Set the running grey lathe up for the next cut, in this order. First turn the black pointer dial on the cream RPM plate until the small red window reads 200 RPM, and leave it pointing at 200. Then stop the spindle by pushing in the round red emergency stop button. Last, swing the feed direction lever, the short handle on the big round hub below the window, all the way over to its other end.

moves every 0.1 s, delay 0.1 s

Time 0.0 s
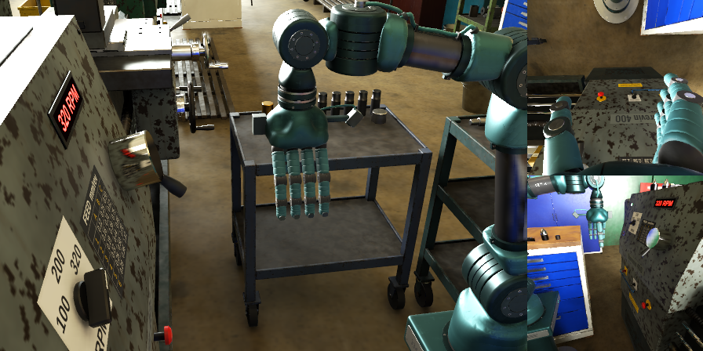C530 R519616440500600500516500401126t500424645i535574647m512574647r488574647l465574647

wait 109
Ri500505498l500505498
Ri500514493l500514493
Ri500523487l500523487
hold
Ri500513491l500513491
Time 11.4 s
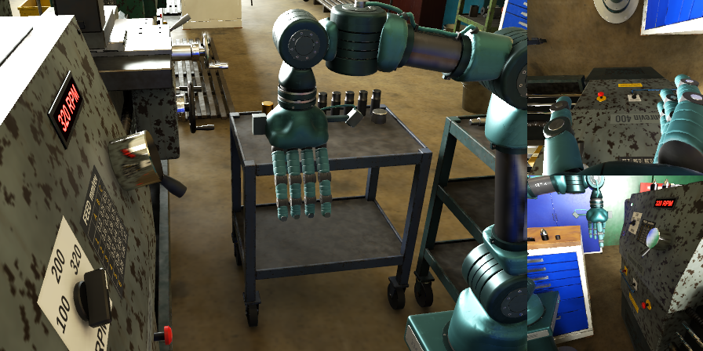C530 R519616440500600500516500401126t500424645i535590639m512574647r488574647l465590639

Ri500510492l500510492
hold
hold
hold
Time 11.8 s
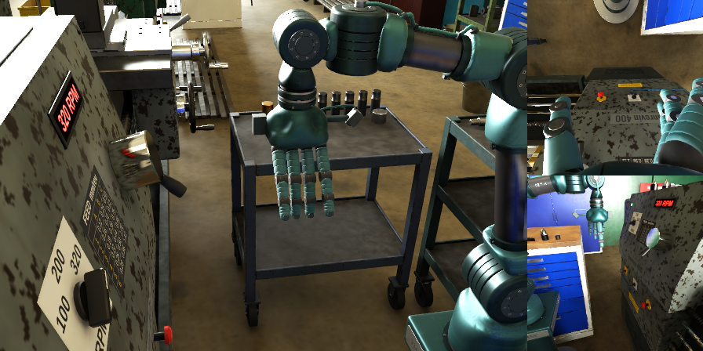C530 R519616440500600500516500401126t500424644i535602630m512574647r488574647l465602630

hold
hold
hold
hold
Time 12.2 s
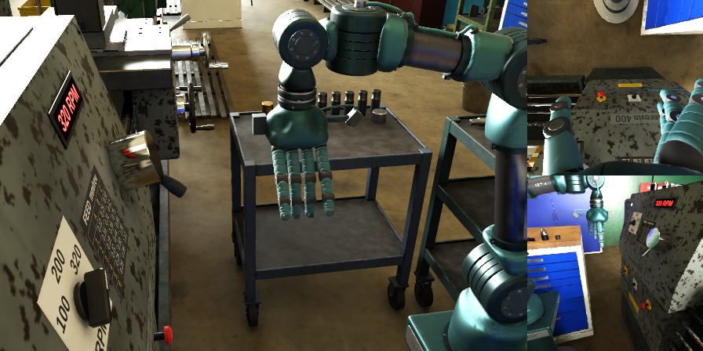C530 R519616440500600500516500401126t500424644i535603629m512574647r488574647l465603629

R498499496500502503500t500503500m500497500r500497500
R496498491499504505500t500507500m500493500r500493500
R494496484499506509500t500510500m500490500r500490500
R492496479498507511500t500511500m500490500r500490500
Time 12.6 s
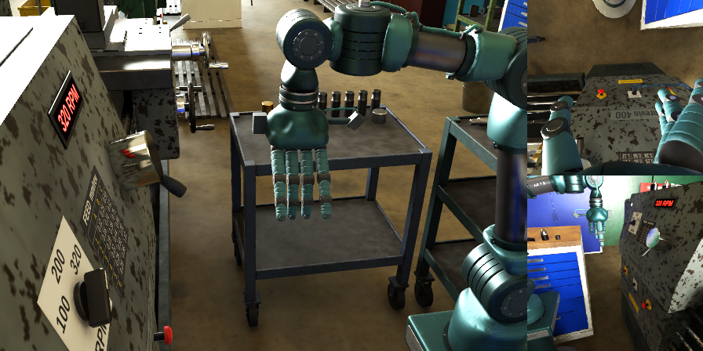C530 R517615436493600499511500401119t500430645i535603629m512567647r488567647l465603629

R490494475496509514500t500510499m500490499r500490499
R488494473495510515500t500508499m500489499r500489499
R489493472494510515500t500506499m500489499r500489499
R488495471494510514500t500506499m500489500r500489500
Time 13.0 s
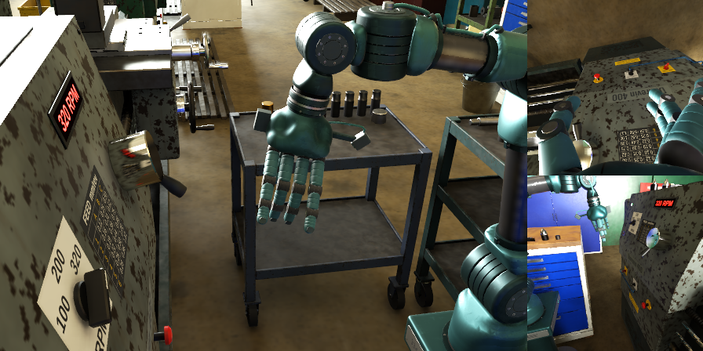C530 R512613425473596495498495400096t500439645i535603629m512554646r488554646l465603629

R487494470493510514500t500507500m500489501r500489501
R487494470493510514500t500508500m500489501r500489501
R487493470492509514500t500509500m500488500r500488500
R486494469491509514500t500510500m500488500r500488500
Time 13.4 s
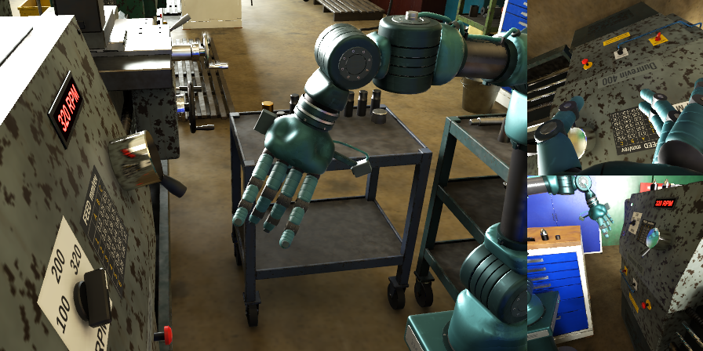C530 R507610414456590492487485402080t500445645i535603629m512543647r488543647l465603629

R486494469490509514500t500511500m500489500r500489500
R486494469490509514500t500511500m500495500r500495500
R485494469489509513500t500511500m500496500r500496500
R484495468489508513500t500510500
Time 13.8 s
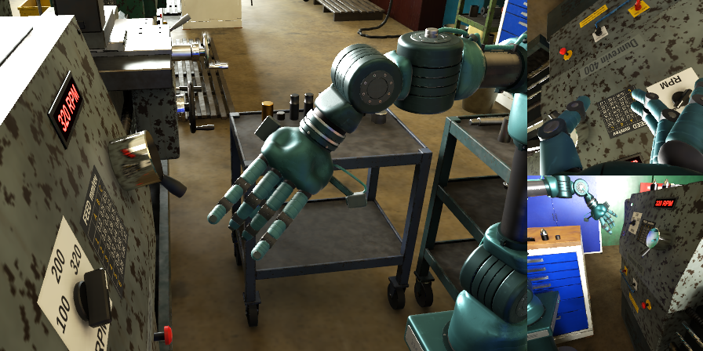C530 R501608401439578488478468408060t500454645i535603629m512532647r488532647l465603629

R484495468489508513500t500510500
R484495468488508512500t500502499m500497499r500497499
R483495468488507512500t500511498i500496503m500490498r500490498l500496503
R483496469488507513500t500502500i500500501m500499500r500499500l500500501
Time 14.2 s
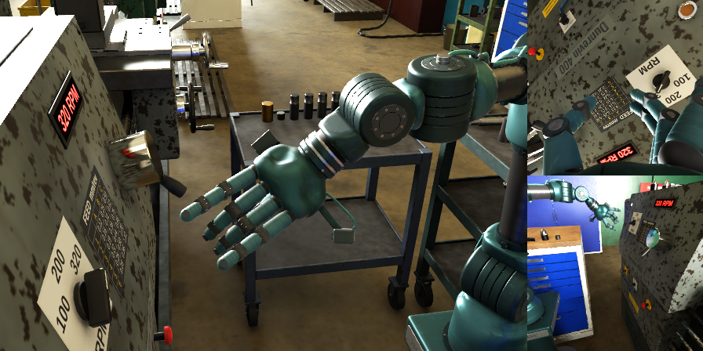C530 R494605387425564484475449418049t500462645i535603629m512530646r488530646l465603629

R482497469488507513500t500505500
R481496469488507512500i500502498m500505501r500505501l500502498
R479497469487506512500
R479498471488505513500
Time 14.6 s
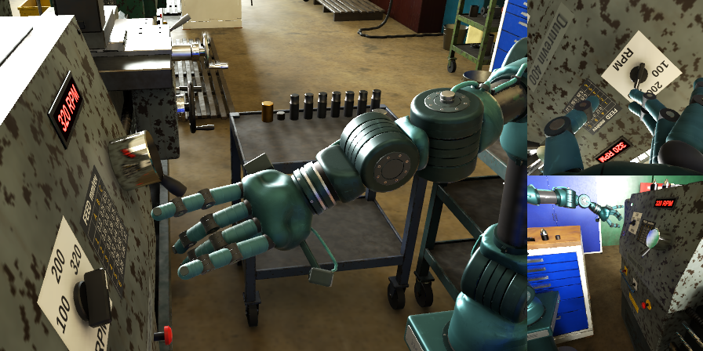C530 R486603374413547483477432431044t500467644i535602630m512529647r488529647l465602630

R479499475489505512500
R480501479490505511500
R482502486492504508500
R487502492495503506500
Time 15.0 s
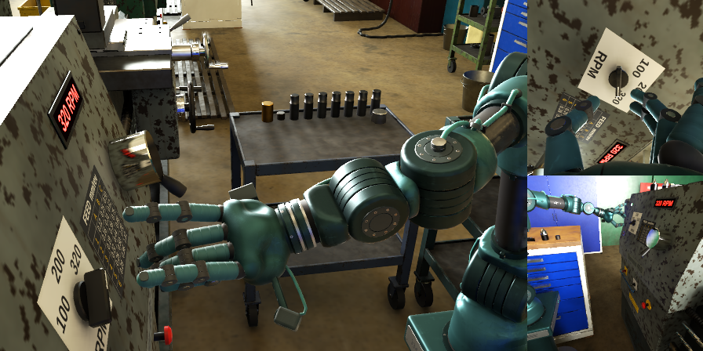C530 R477603364406529483484418444044t500468644i535602629m512530647r488530647l465602629

R493501497
hold
hold
hold
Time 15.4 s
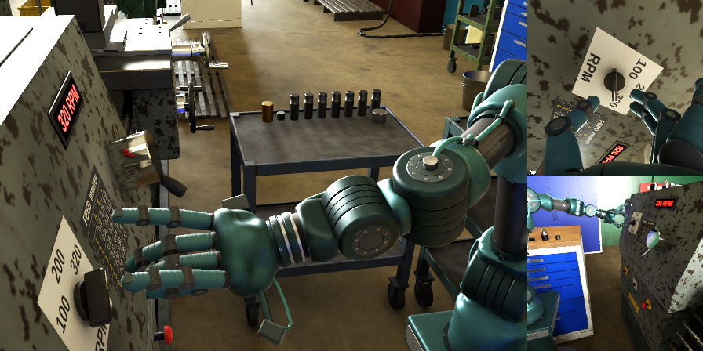C530 R474603363405525484486416447044t500468644i535602629m512530647r488530647l465602629

hold
hold
hold
hold
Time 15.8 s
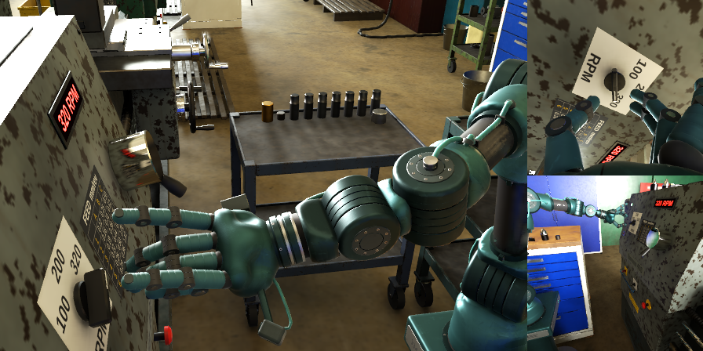C530 R474603363405525484486416447044t500468644i535602629m512530647r488530647l465602629

hold
hold
hold
hold
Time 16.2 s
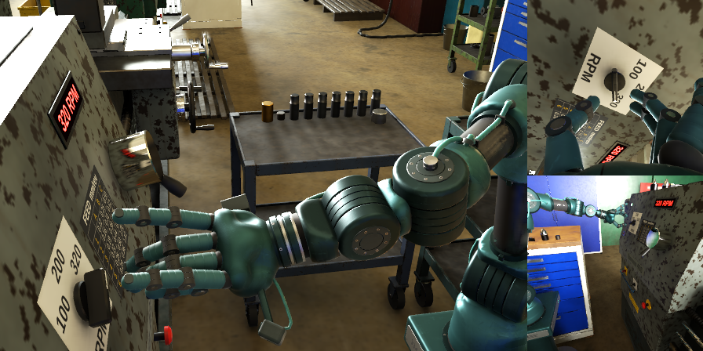C530 R474603363405525484486416447044t500468644i535602629m512530647r488530647l465602629

hold
hold
hold
R494501499t500502500m500497500r500497500
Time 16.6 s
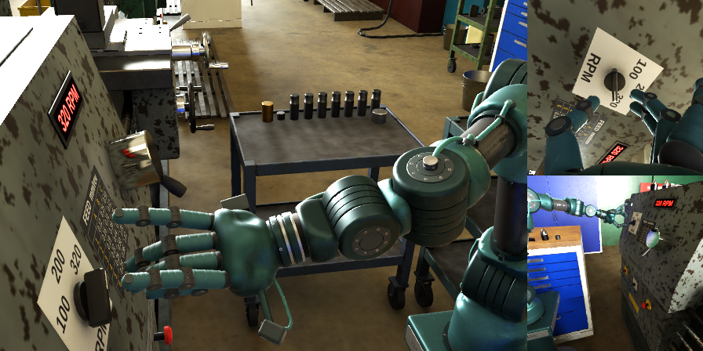C530 R474603363405525484486416447044t500468644i535602629m512530647r488530647l465602629

R489503499t500505500m500495500r500495500
R486504498m500495500r500495500
R486503498t500505500m500495500r500495500
R486504498t500505500m500495500r500495500
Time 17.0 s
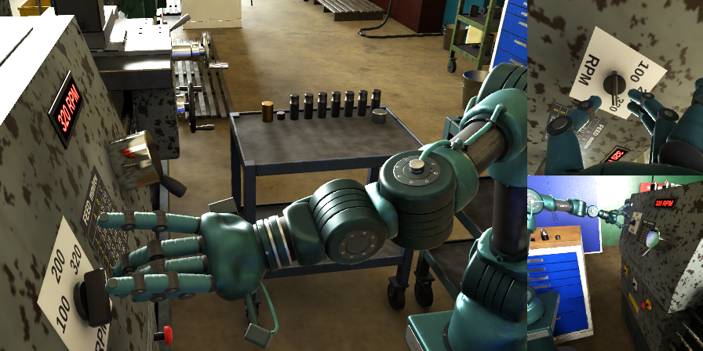C530 R470604362405526484486416447037t500471644i535602629m512526647r488526647l465602629

R487504498t500505500m500495500r500495500
R488504498t500505500m500495500r500495500
R489503498t500505500m500495500r500495500
R490503499t500505500m500495500r500495500
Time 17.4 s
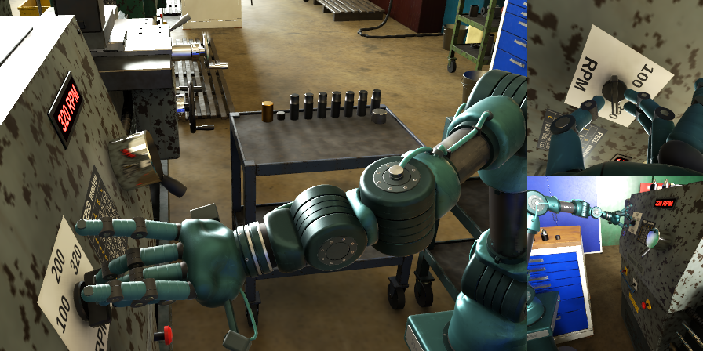C530 R464606361405526484486416447025t500476644i535602629m512520647r488520647l465602629

R492502499t500505500m500495500r500495500
R494501499t500505500m500495500r500495500
R497501499t500505500m500495500r500495500
Rt500505500m500495500r500495500
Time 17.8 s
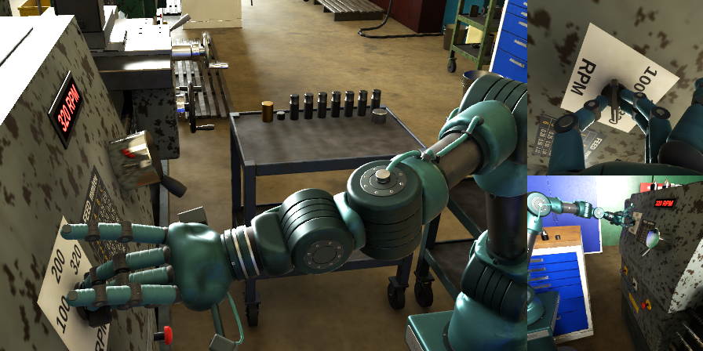C530 R461606361405525484486416447016t500480644i535602629m512515647r488515647l465602629

Rt500504500m500495500r500495500
Rt500505500m500495500r500495500
R499500500m500500499r500500499
Rt500505500
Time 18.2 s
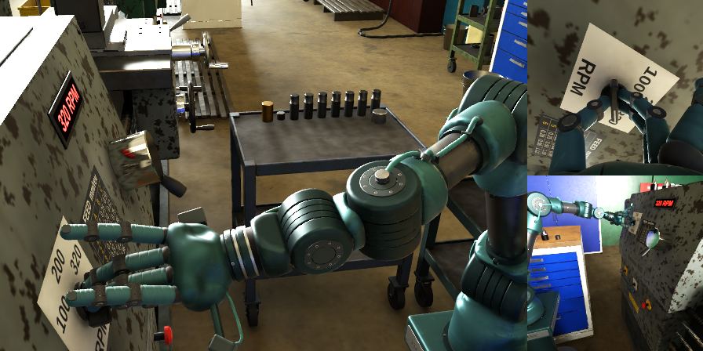C530 R462606361405525484486416447009t500484644i535602629m512511647r488511647l465602629

Rt500506497i500500501m500493497r500493497l500500501
Rt500516493i500498502m500484494r500484494l500498502
Rt500524486i500494505m500476489r500476489l500494505
Rt500525485i500494505m500476488r500476488l500494505
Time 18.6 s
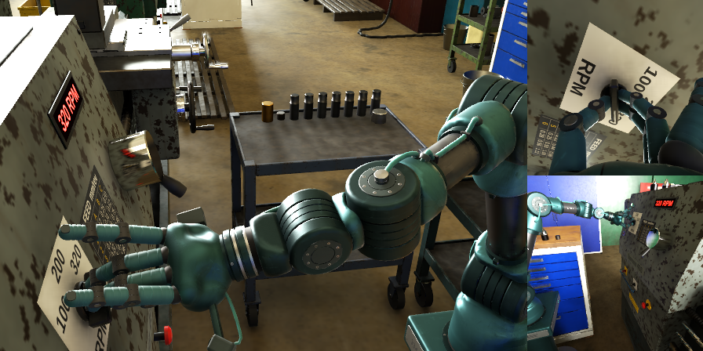C530 R461606361405525484486416447005t500486644i535601631m512510646r488510646l465601631

Rt500526485i500494505m500477489r500477489l500494505
R501501500503499500500i500494505l500494505
R501501500508498501500t500525486i500493505l500493505
R500500500514496502500i500493505l500493505
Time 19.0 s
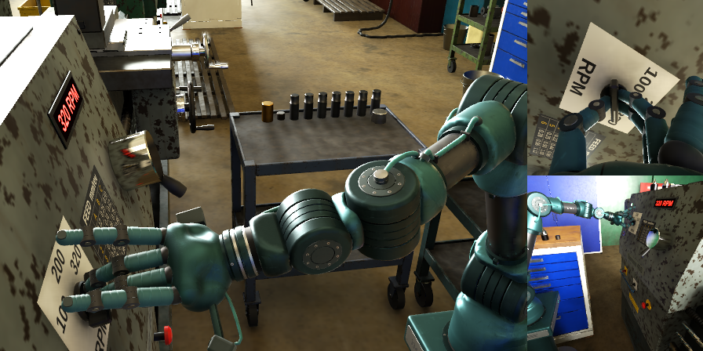C530 R461606361405525484487418444005t500487644i535594636m512510646r488509646l465594636

R500500500520495503500i500493504l500493504
R500500500525494504500i500493504r500478489l500493504
R500500500529493504500i500493504l500493504
R500500500530492504500i500493504l500493504
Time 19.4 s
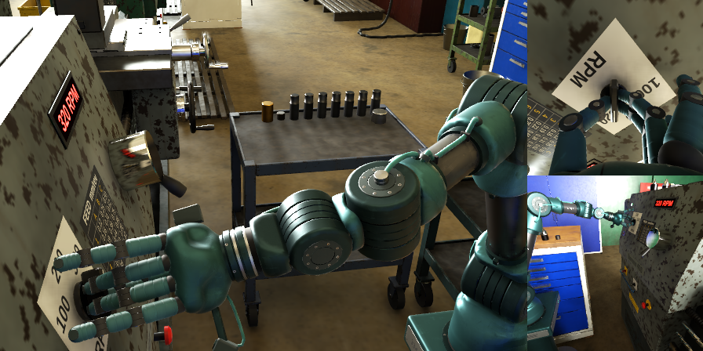C530 R461606361405525484498443418005t500487644i535585641m512510646r488509646l465585641

R500500500530492505500
R500500500530492505500
R500500500528493504500
R500500500524494503500i500498501l500498501
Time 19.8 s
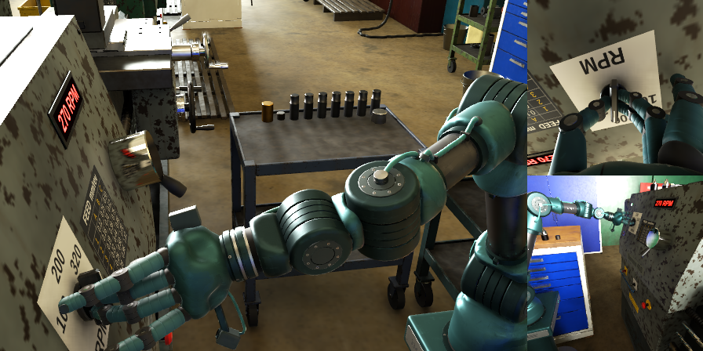C530 R461607361405525484510477403005t500487644i535581644m512510646r488509646l465581644

R500500500519495503500
R500500500513497502500
R500500501506499501500
hold
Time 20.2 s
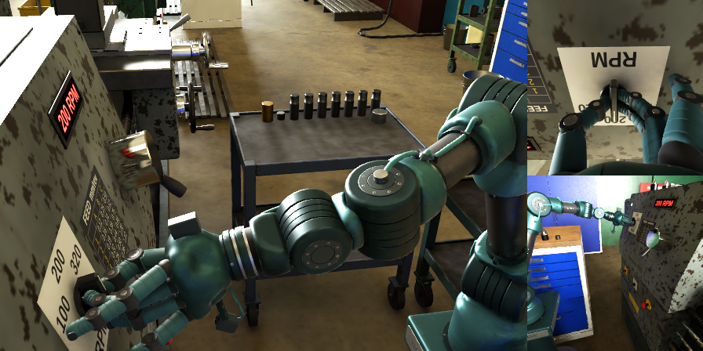C530 R461607361405526484517502401005t500487644i535579645m512510646r488509646l465579645

hold
hold
hold
hold
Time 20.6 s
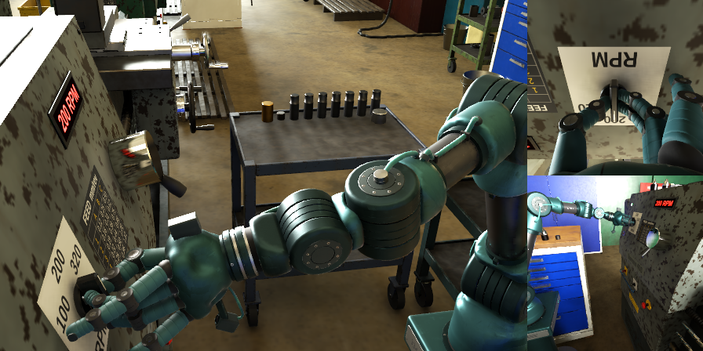C530 R461607361405526484517502402005t500487644i535579645m512510646r488509646l465579645

hold
hold
hold
hold
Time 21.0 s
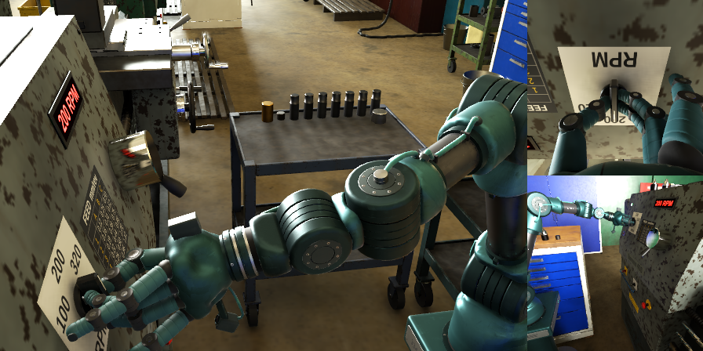C530 R461607361405526484517502401005t500487644i535579645m512510646r488509646l465579645

hold
hold
hold
hold
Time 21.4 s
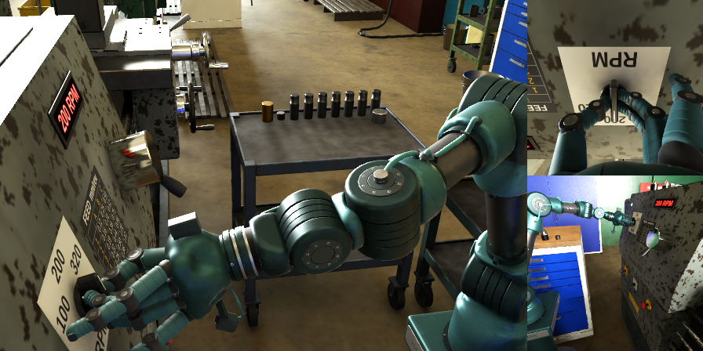C530 R461607361405526484517502401005t500487644i535579645m512510646r488509646l465579645

R501500500t500520490m500483492r500483493
R501499501t500507497m500494498r500494498
R502499501t500499500m500501500r500501500
R504499501
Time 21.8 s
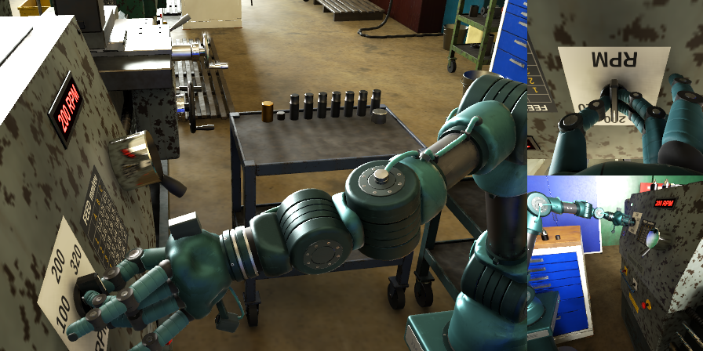C530 R461607361405526484517502401006t500486644i535579645m512510647r488510647l465579645

R511497502t500499500
R521495504m500500499r500500499
R533494508t500497499m500502499r500502499
R540498514500500499500t500493500i500508496m500508500r500508500l500508496
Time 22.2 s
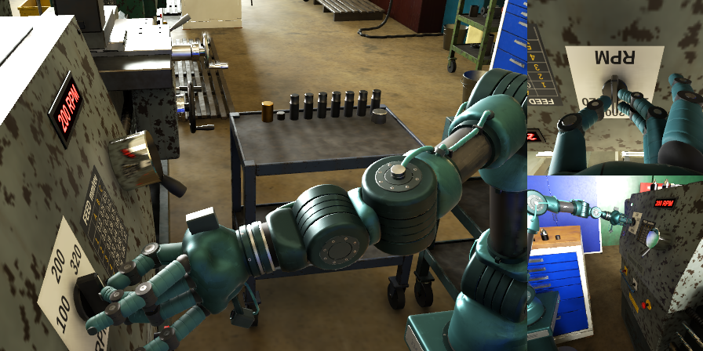C530 R470605363405525484517502401009t500485644i535579645m512512646r488512646l465579645

R536512524500500498500t500489500i500514492m500511500r500511500l500514492
R526528534500500497500t500487500i500517489m500513500r500513500l500517489
R512539537500500497500t500486500i500515489m500512500r500512500l500515489
R503542537501500497500i500510492m500509500r500509500l500510492
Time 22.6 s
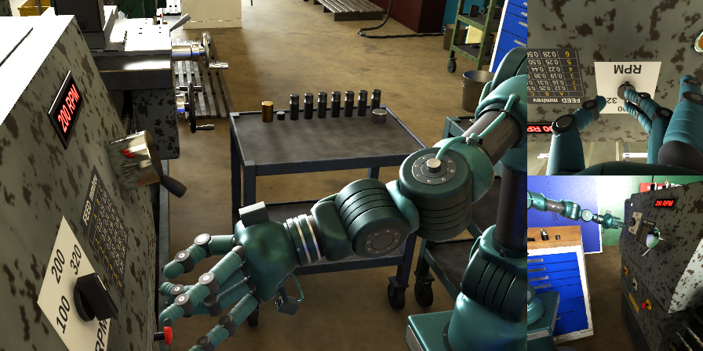C530 R481614375405528484517501402033t500474644i535595635m512525646r488525646l465595635

R499545537501501497500t500494500i500507494l500507494
R499544537500501497500
R498544537500500497500
R498545538500500497500
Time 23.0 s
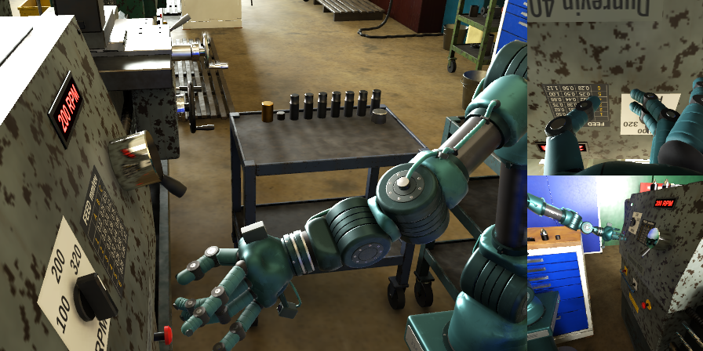C530 R480633391406532484517501401043t500468644i535602630m512530647r488530646l465602630

R499545538501500496500i500501499l500501499
R499544536501500496500
R498545537500500496500
R498545537500500497500
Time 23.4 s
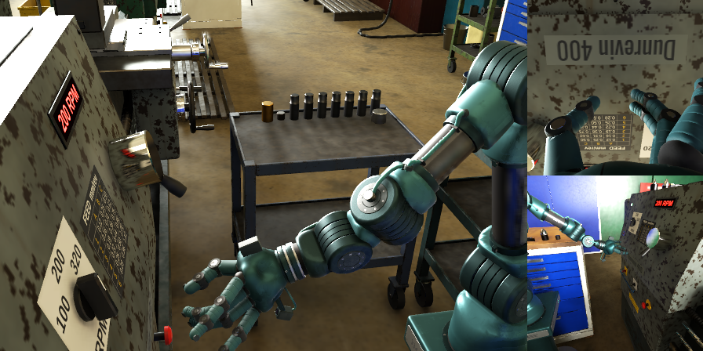C530 R480650404408536485517501401044t500468644i535602629m512530647r488530646l465602629

R499544537500500497500
R499544537501500497500
R499544537501500497500
R498544537500501497500
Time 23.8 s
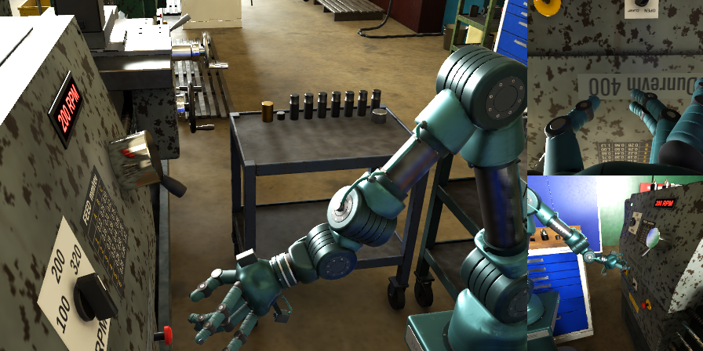C530 R479671422410540485517501401044t500468644i535602629m512530647r488530646l465602629

R498544537500501497500
R499545537500500497500
R499545537500500497500
R498545538500500497500
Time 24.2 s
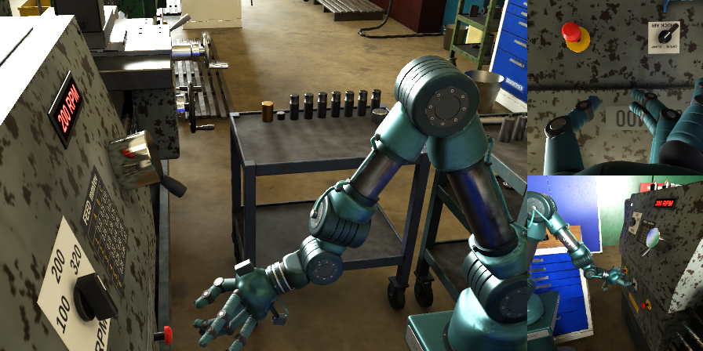C530 R479687436411543486516500401044t500468644i535602629m512530647r488530646l465602629

R498544537500500497500
R498544538500500497500
R498544537501499497500
R495544536
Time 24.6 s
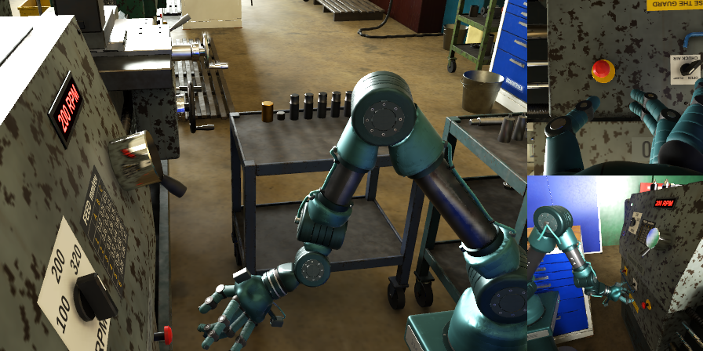C530 R478706452413547486516500401044t500468644i535602629m512530647r488530646l465602629

R487539530500500498500
R480532523
R478519512500500499500
R481509505
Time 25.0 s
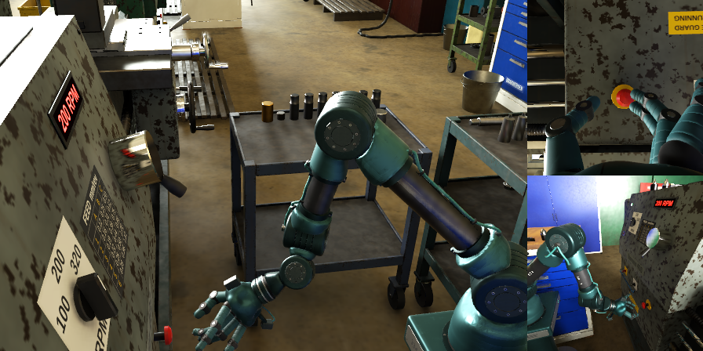C530 R471722463414550486516500401044t500468644i535602629m512530647r488530646l465602629

R488502500
hold
hold
hold
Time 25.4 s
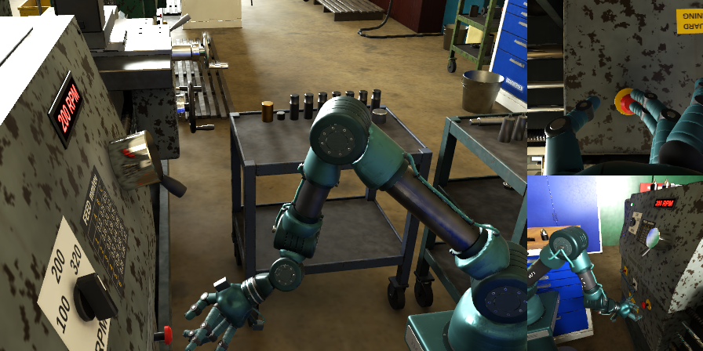C530 R467722463414550486516500401044t500468644i535602629m512530647r488530646l465602629

hold
hold
hold
hold
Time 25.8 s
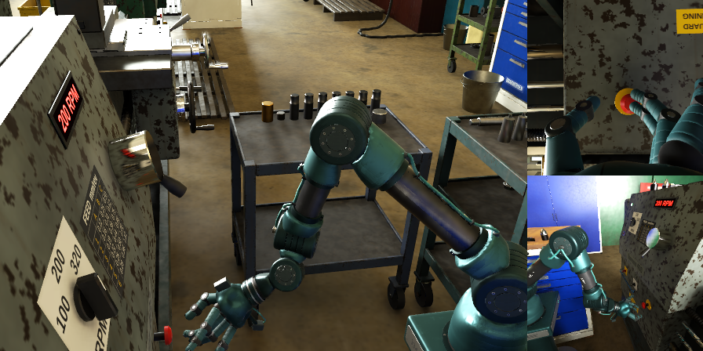C530 R467722463414550486516500401044t500468644i535602629m512530647r488530646l465602629

hold
hold
hold
hold
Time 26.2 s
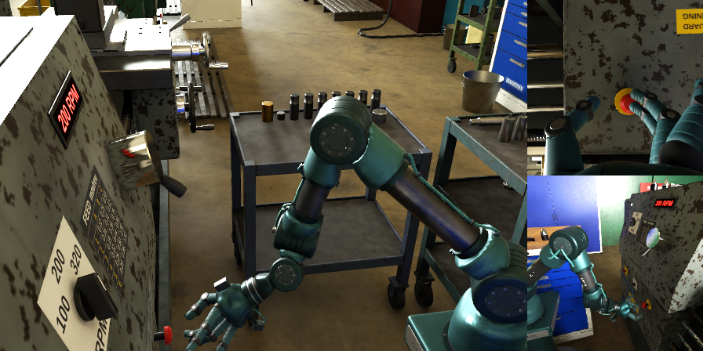C530 R468722463414550486516500401044t500468644i535602629m512530647r488530646l465602629

hold
hold
hold
hold
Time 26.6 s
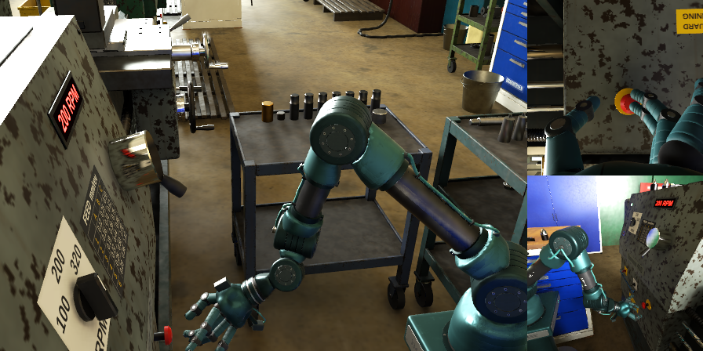C530 R468722463414550486516500401044t500468644i535602629m512530647r488530646l465602629

hold
hold
hold
hold
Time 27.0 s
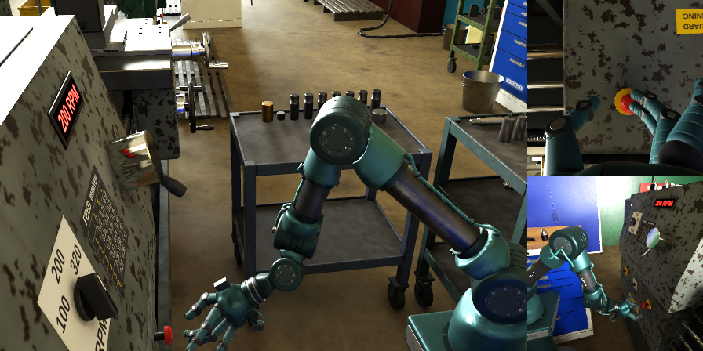C530 R468722463414550486516500401044t500468644i535602629m512530647r488530646l465602629

hold
hold
hold
hold
